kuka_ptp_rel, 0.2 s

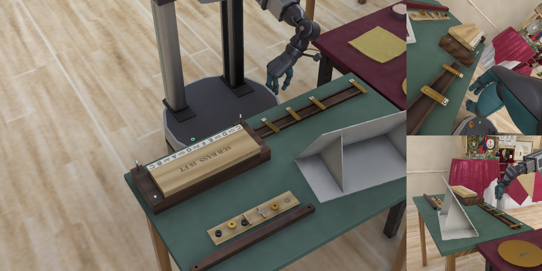R joints -5 73 57 -38 -81 106, 572 -71 94, 0 -1 -100, -5 -100 1, 20, tips 15 30 122, 24 65 123, 6 65 123, -8 31 78, -19 32 70. Torso joints 696. Base. Camera 1743 -938 1334, -64 30 -71, 48 87 -7

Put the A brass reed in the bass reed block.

PTP_REL {A1 -5.25, A2 -0.06, A3 5.8, A4 0.85, A5 -2.88, A6 3.92}
GRIP(19.4)
